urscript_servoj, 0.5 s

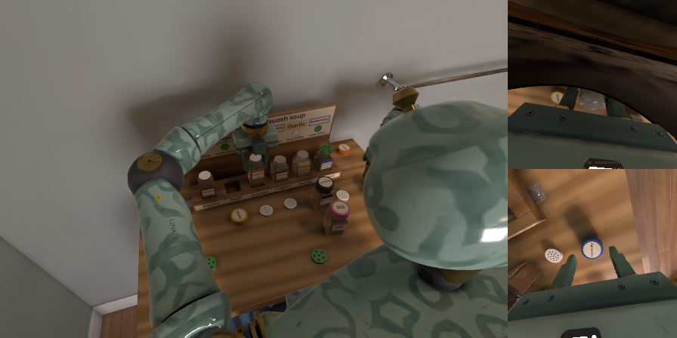R joints 107 61 -91 119 -123 110 -147, 459 -270 54, 0 1 -100, -18 -98 -1, 60. L joints 112 14 -91 73 135 -114 97, 584 60 99, -1 0 -100, 0 -100 0, 44. Torso joints 219. Base. Camera 60 209 609, 70 -19 -69, -28 -96 -2
servoj([1.8668, 1.0642, -1.5863, 2.0784, -2.1500, 1.9270, -2.5688]) # right
rq_move(116) # right
servoj([1.9483, 0.2479, -1.5916, 1.2707, 2.3588, -1.9938, 1.6851]) # left
rq_move(154) # left
set_torso([0.219])
set_base([0.000, 0.000, 0.0000])

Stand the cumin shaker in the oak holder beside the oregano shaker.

servoj([1.8658, 1.0643, -1.5866, 2.0788, -2.1504, 1.9259, -2.5683]) # right
servoj([1.8977, 0.2519, -1.5942, 1.2859, 2.2938, -1.9515, 1.6722]) # left
rq_move(172) # left
set_base([0.000, 0.000, 0.0001])
